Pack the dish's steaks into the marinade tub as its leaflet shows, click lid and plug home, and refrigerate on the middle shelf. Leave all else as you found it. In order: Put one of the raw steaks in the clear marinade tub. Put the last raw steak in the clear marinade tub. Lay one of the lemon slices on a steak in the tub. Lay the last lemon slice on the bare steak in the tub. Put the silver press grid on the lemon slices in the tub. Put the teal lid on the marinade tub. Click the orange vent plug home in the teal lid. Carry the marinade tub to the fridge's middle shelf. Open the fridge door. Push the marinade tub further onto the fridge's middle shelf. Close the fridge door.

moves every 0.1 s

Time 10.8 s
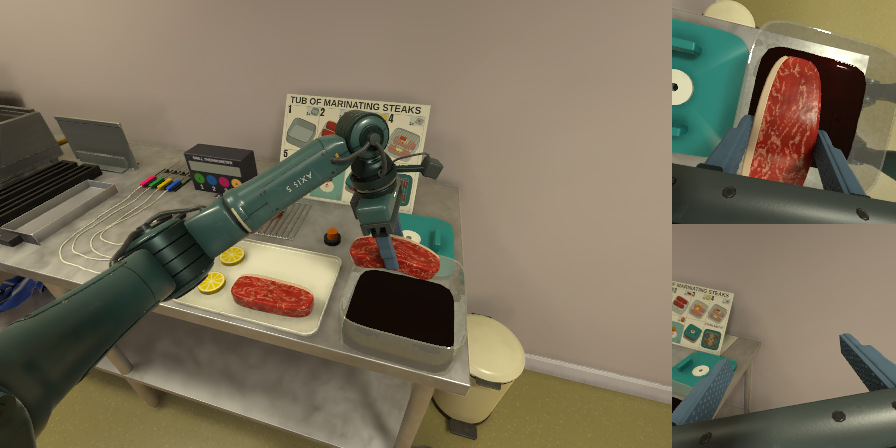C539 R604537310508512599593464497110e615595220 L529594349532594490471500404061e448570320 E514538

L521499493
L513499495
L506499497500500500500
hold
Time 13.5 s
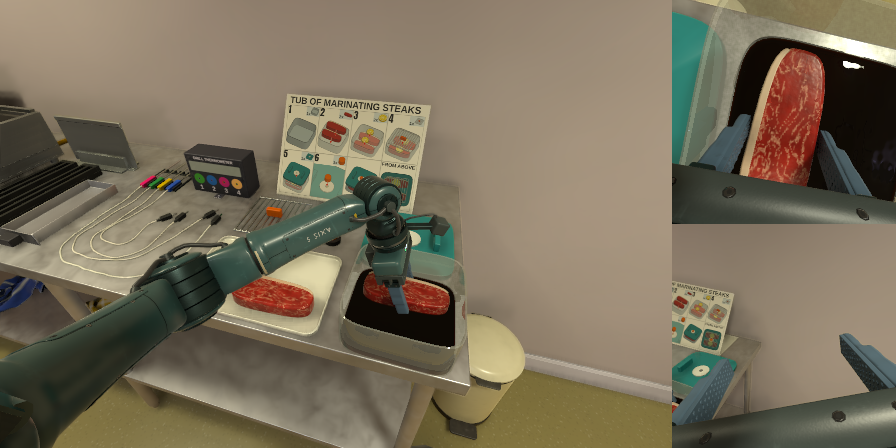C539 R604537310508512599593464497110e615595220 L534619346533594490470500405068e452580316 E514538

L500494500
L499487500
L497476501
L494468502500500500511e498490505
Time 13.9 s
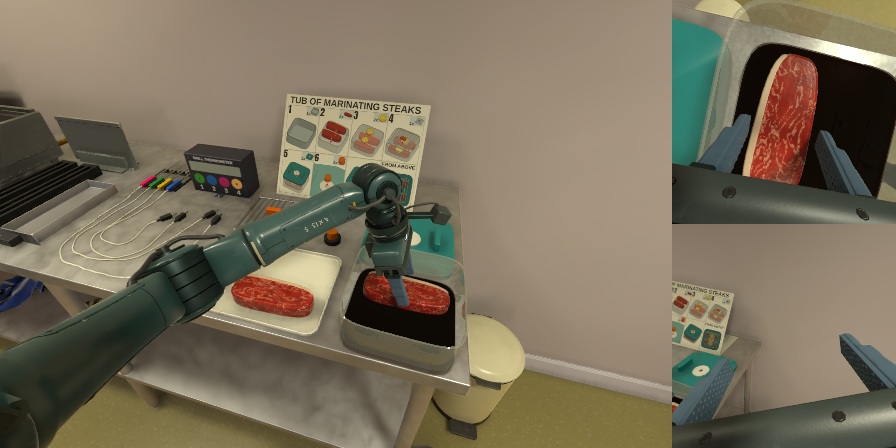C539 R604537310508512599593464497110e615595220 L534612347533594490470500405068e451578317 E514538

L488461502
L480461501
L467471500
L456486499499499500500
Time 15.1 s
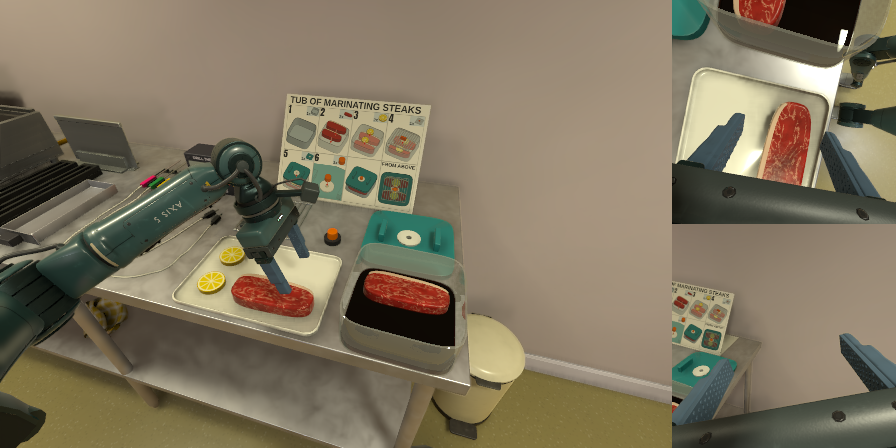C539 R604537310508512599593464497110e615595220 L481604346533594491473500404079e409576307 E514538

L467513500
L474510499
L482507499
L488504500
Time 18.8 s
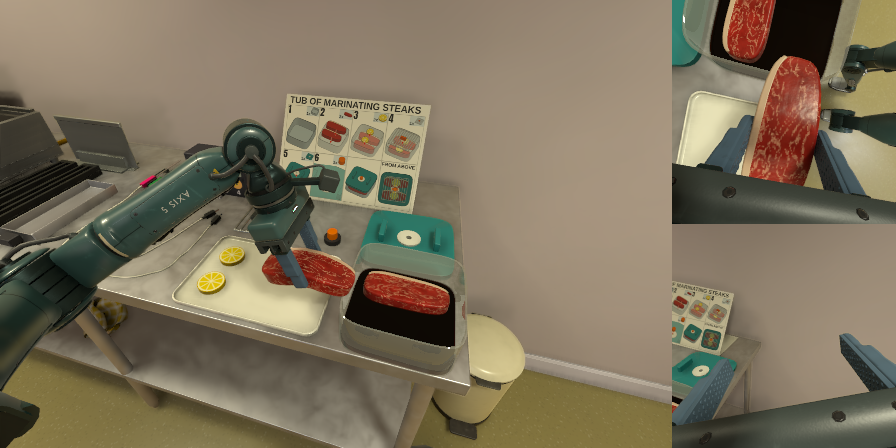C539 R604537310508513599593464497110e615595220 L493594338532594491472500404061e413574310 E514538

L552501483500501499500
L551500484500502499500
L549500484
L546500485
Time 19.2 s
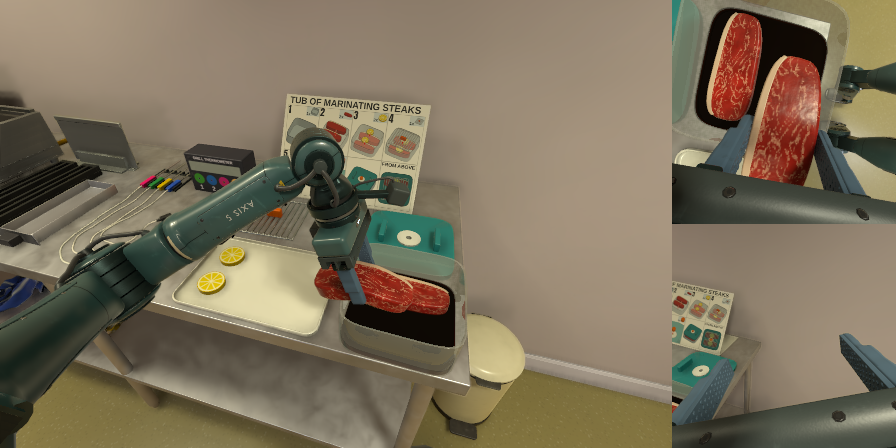C539 R604537310508513599593464497110e615595220 L515595331532594490471500404061e430576316 E514538

L539500488
L531499490500501500500
L521499493
L513499496
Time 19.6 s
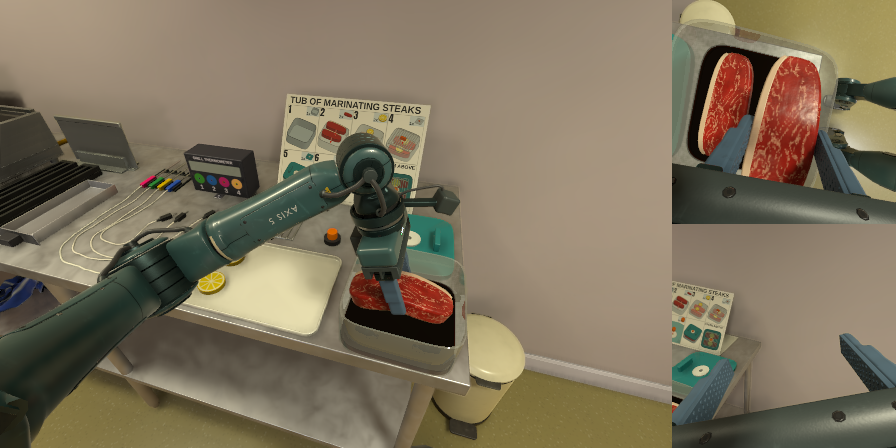C539 R604537310508512599593464497110e615595220 L527595327532594490470500405061e442576318 E514538

L506499498
hold
hold
hold
L500505500
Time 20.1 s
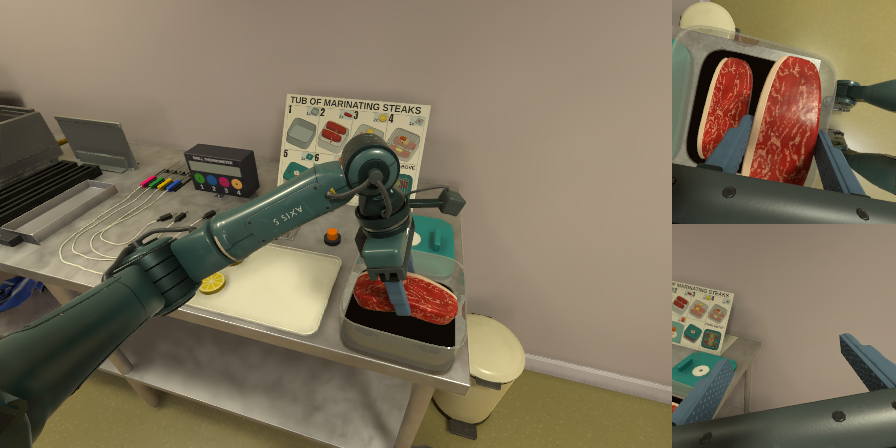C539 R604537310508512599593464497110e615595220 L528595327532594490470500405061e444576318 E514538

L500512500
L500522500
L501530500
L501533500e496518490
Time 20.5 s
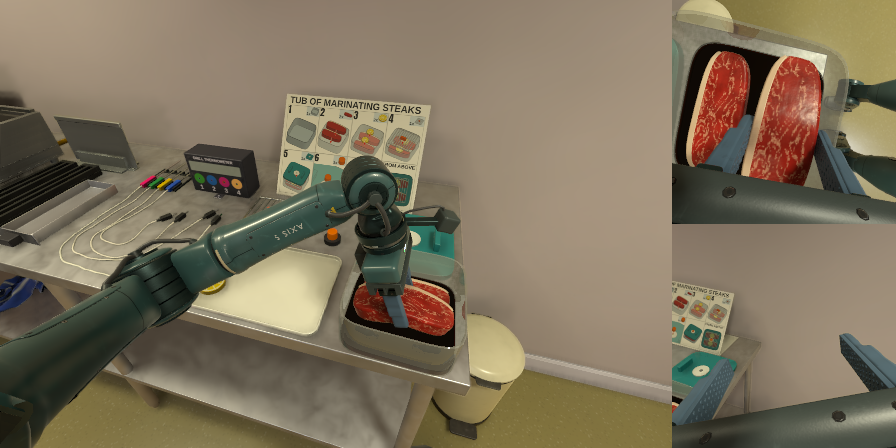C539 R604537310508512599593464497110e615595220 L528604327532594490470500405061e442580316 E514538

L500533500
L500527499
L500521500
L500514500
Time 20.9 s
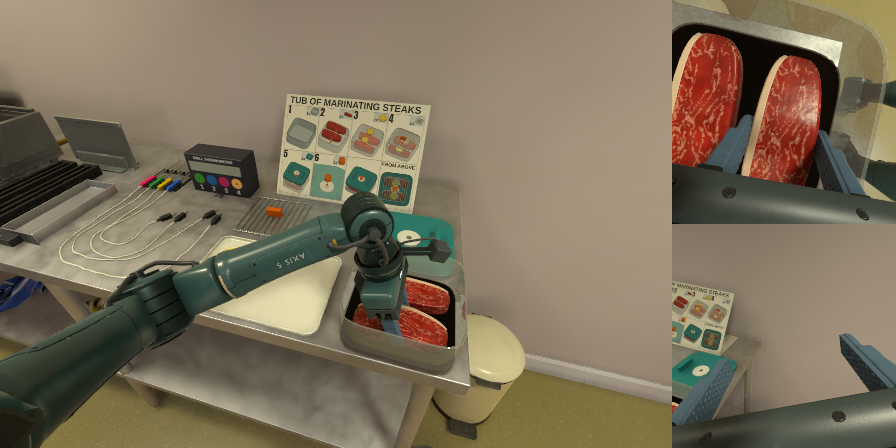C539 R604537310508512599593464497110e615595220 L528616327532594490470500405061e441585312 E514538

L500511500500500500507
hold
hold
hold
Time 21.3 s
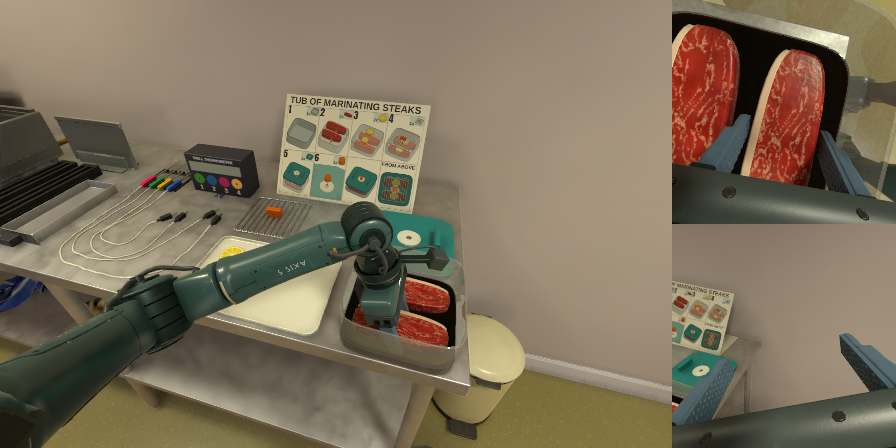C539 R604537310508512599593464497110e615595220 L528619327532594490470500405068e441586312 E514538

hold
hold
L499494500
L498485501
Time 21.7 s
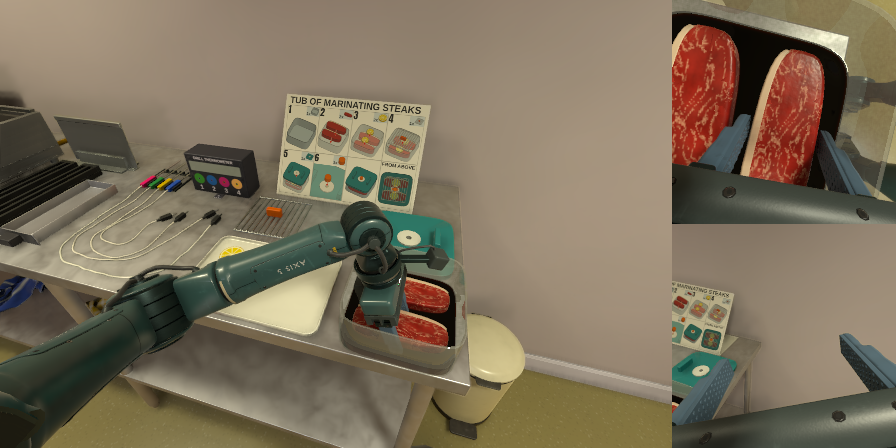C539 R604537310508512599593464497110e615595220 L528618327532594490470500405068e441586312 E514538

L496472502
L493463503500499499503
L484459507500497499500
L474462513500495498500
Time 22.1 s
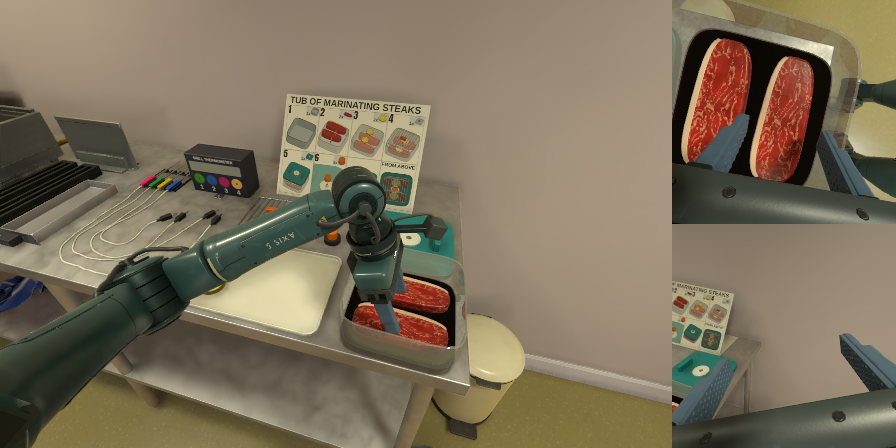C539 R604537310508512599593464497110e615595220 L524604329533594491472500404071e439580315 E514538

L464475520500491496500
L457490524500489495500e460501490
L453498526500488495500
L453501527500488495500
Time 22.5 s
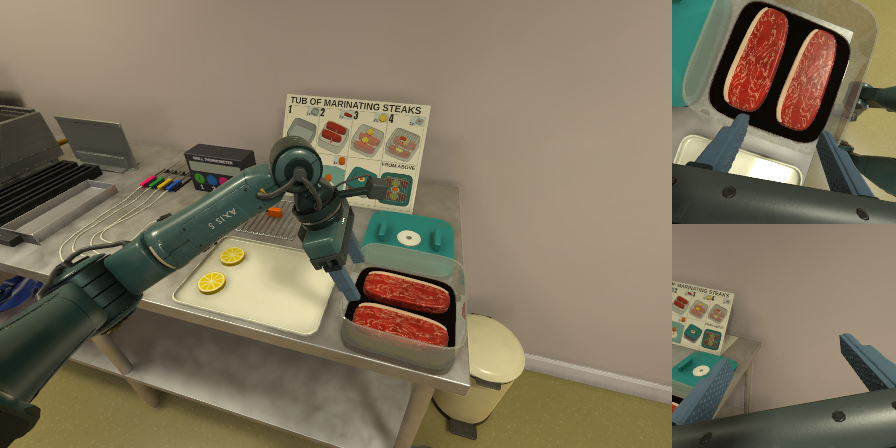C539 R604537310508512599593464497110e615595220 L507597339541591497487502401071e422579312 E514538

L453505526500488495500
L453508526500488495500
L453510526500488496500
L453512525501489496500
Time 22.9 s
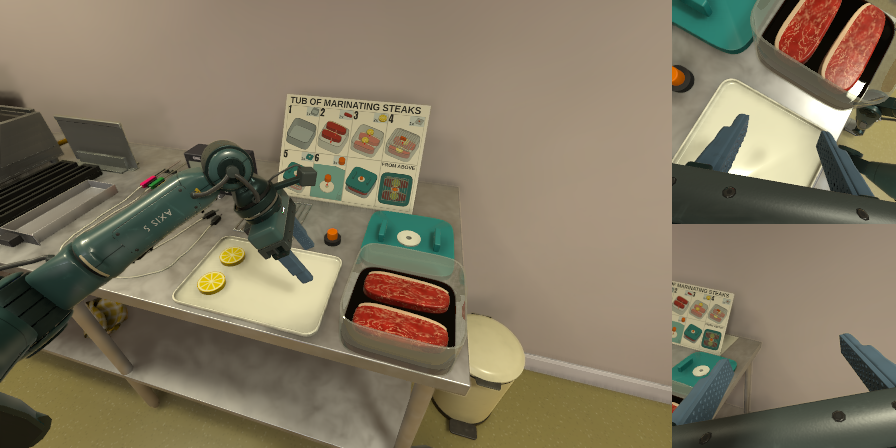C539 R604537310508512599593464497110e615595220 L486600350547588505505502400071e405578304 E514538

L454513525501489496500
L453513525500489495500
L453512526500489495500
L454512525500489496500e484499484
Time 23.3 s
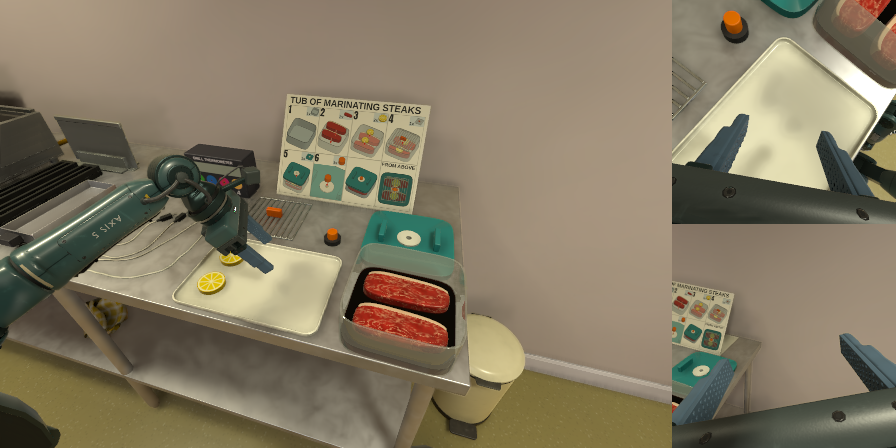C539 R604537310508512599593464497110e615595220 L466605361552584513522502402071e394576295 E514538

L455512524501489496500
L458512523501490496500
L464510520500492497500
L472508516500493498500
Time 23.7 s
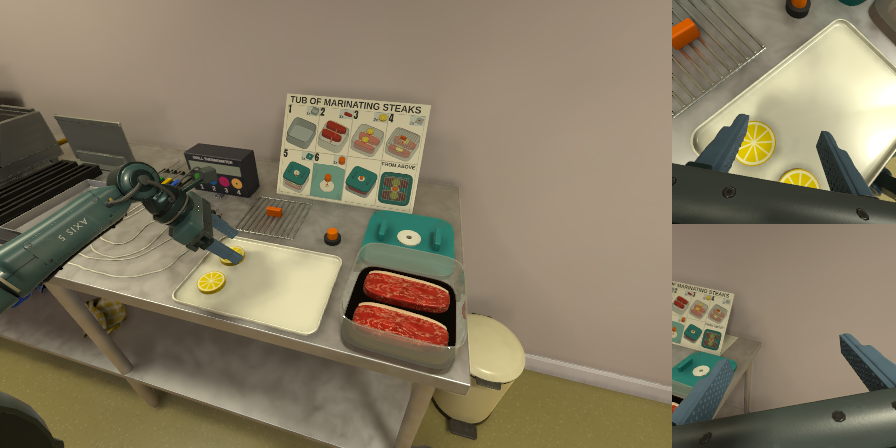C539 R604537310508512599593464497110e615595220 L448609371555581521536501407071e390576290 E514538

L480505511500495498500
L487503507500497499500
L494501503
hold
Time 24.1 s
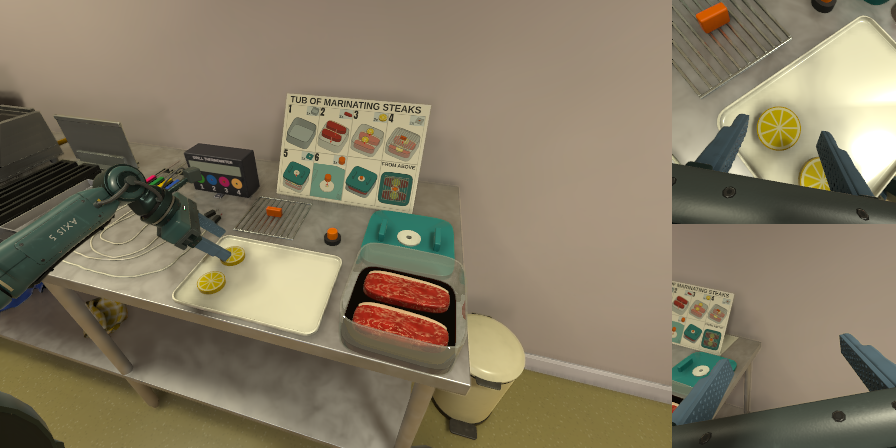C539 R604537310508512599593464497110e615595220 L441611375555580524540500409071e389575290 E514538

L500500500
hold
L501501500
L502504501
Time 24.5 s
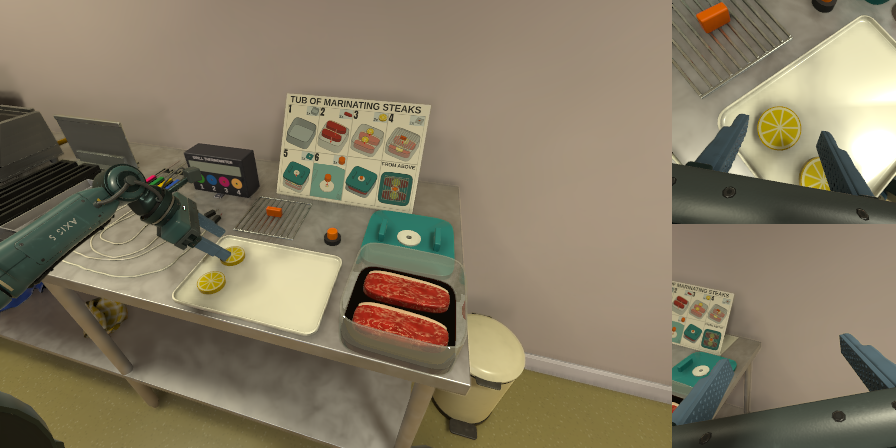C539 R604537310508512599593464497110e615595220 L441611375555580524540500409071e389575290 E514538

L504507502
L505511503
L506513503501499500500
L506514503
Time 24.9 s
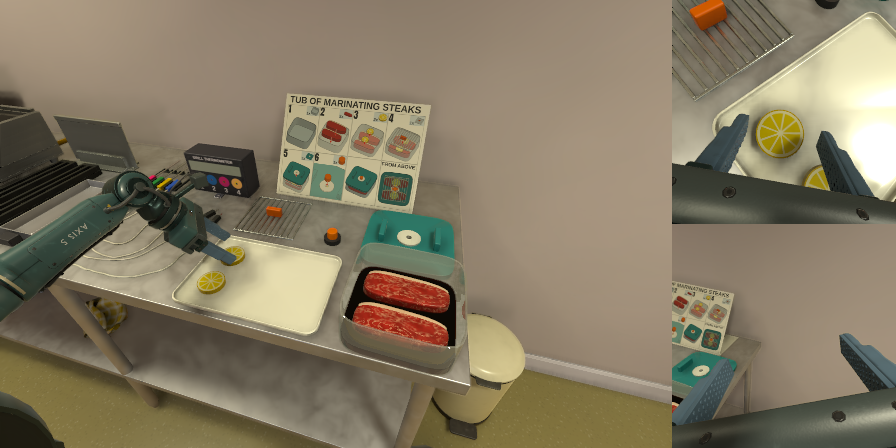C539 R604537310508512599593464497110e615595220 L443615376555580525541500409071e391577290 E514538

L504513502500500500481
L502510501
L501507500
L500504500
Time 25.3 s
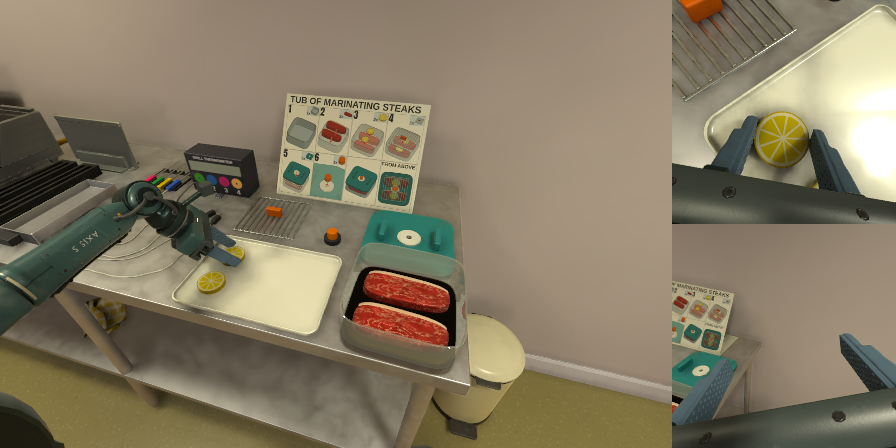C539 R604537310508512599593464497110e615595220 L445620376555580525541500409052e393579291 E514538

L500502500
hold
hold
L502496499
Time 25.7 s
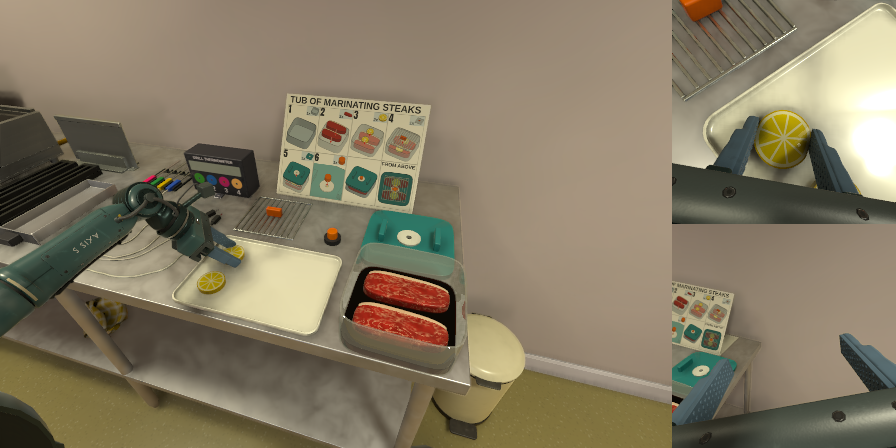C539 R604537310508512599593464497110e615595220 L445620376555580525541500409052e393579291 E514538

L505489499
L509477498
L513468496
L521463494500501500500
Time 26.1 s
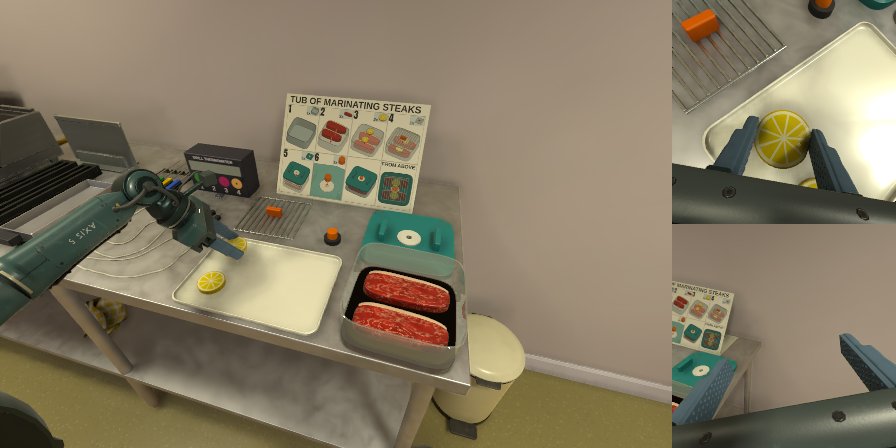C539 R604537310508512599593464497110e615595220 L448611375555580525541500409052e392577292 E514538

L528462492
L535467489500502500500
L541475487500504500500
L546484485500505499500
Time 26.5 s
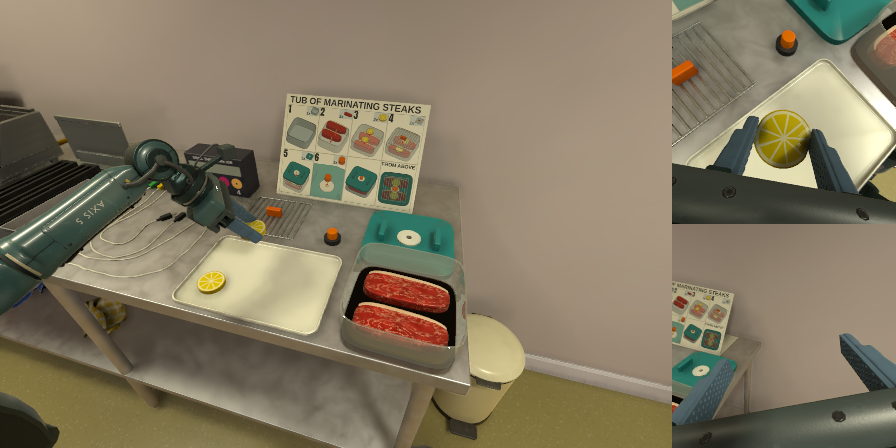C539 R604537310508512599593464497110e615595220 L463597371555580523538500407052e395575296 E514538

L548492485500504499500
L549497484500505500500
L549499484500505500500e526511514
L549500485500505500500
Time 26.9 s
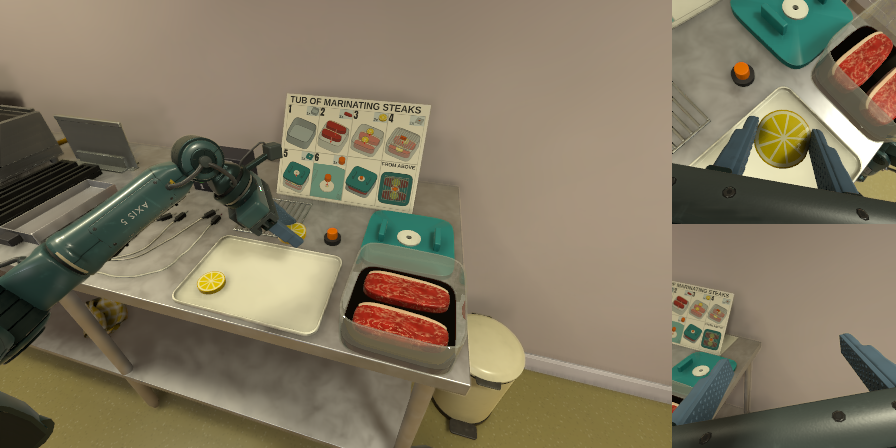C539 R604537310508513599593464497110e615595220 L484595364557580519531500405052e404578302 E514538

L549501485500505499500
L549501484500505500500
L548500484500505500500
L548500485500505500500
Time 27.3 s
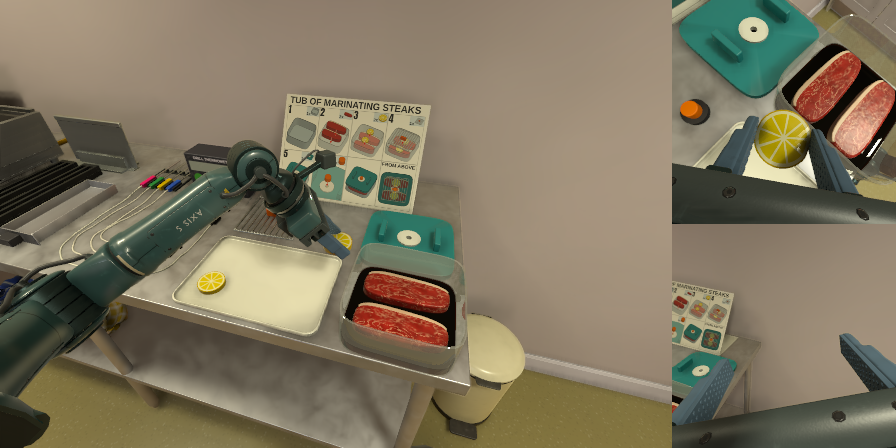C539 R604537310508512599593464497110e615595220 L506596357558580514524500403052e417581309 E514538

L548501485500505500500
L546500485500505499500
L542499487500505499500
L534500489500504500500
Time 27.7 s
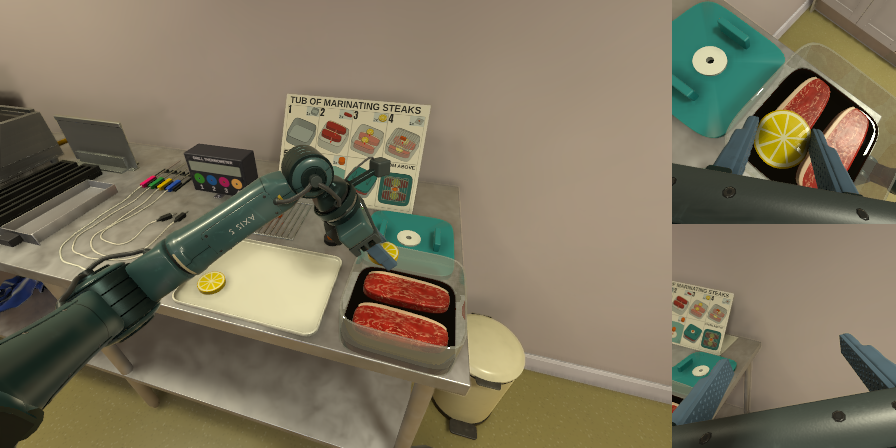C539 R604537310508512599593464497110e615595220 L525596351560580510516500401052e431582313 E514538

L527500491500503500500
L519501494
L512500496500501500500
L506500498
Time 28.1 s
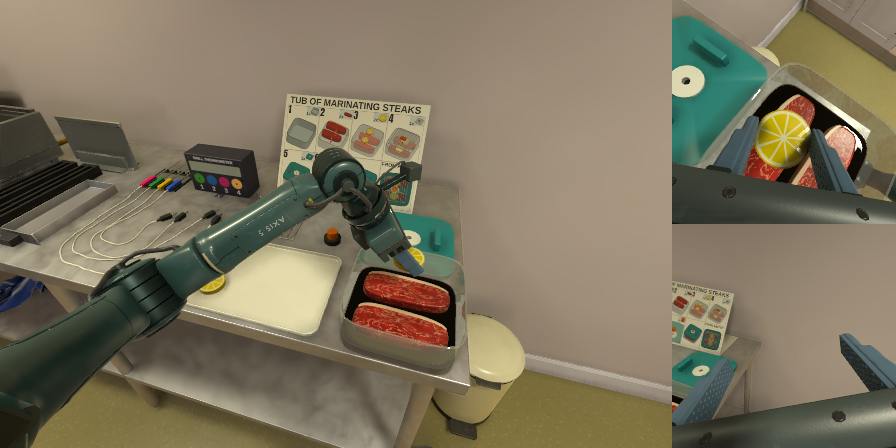C539 R604537310508512599593464497110e615595220 L534596347560580508513500401052e439582314 E514538

hold
hold
hold
L499506500
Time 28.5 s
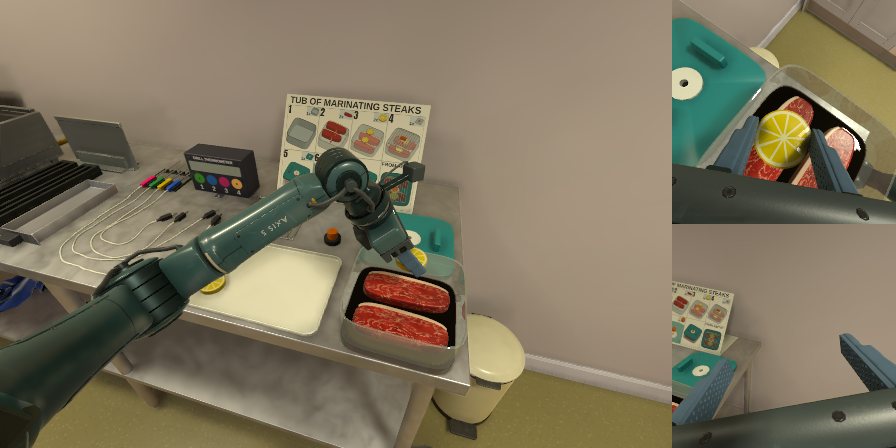C539 R604537310508512599593464497110e615595220 L535596347560580508513500401052e439582314 E514538

L499513499
L499522499e498512492
L500527500
L500527500
